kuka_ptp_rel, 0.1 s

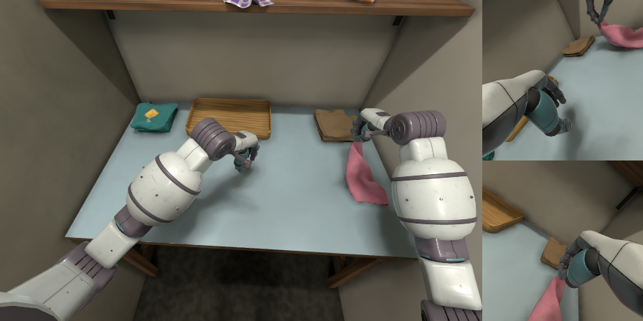R joints 25 28 0 108 24 -72 8, 710 -367 976, 21 0 -98, 98 1 21, 0, tips 22 54 150, 30 67 152, 6 69 153. L joints 32 24 -35 118 23 -79 18, 601 25 932, 6 -3 -100, -89 46 -7, 42, tips 21 -27 153, 30 -88 155, 6 -89 154. Torso joints 554. Base. Camera 124 6 1528, 63 5 -78, 8 -100 0

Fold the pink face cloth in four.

R: PTP_REL {A1 0.10, A2 -0.31, A3 -0.09, A4 1.41, A5 -0.94, A6 -0.20, A7 0.71}
